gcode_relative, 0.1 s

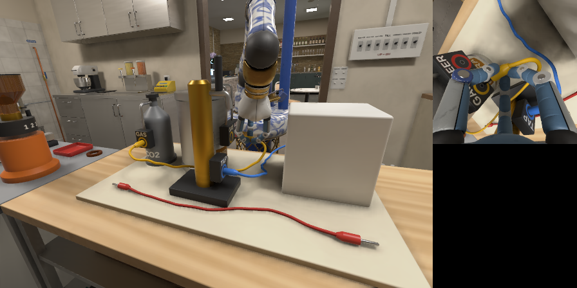R 494 140 921, -35 -19 -92, 86 33 -40, 12, tips 0 -18 147, 9 9 145, -10 6 145. Base. Camera 1050 302 1114, -84 -42 -34, -43 90 -4

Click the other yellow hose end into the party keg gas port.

G91 G1 X-0.4 Y-3.3 Z0.1 A0.1 B-0.1 C-0.2 S8.2
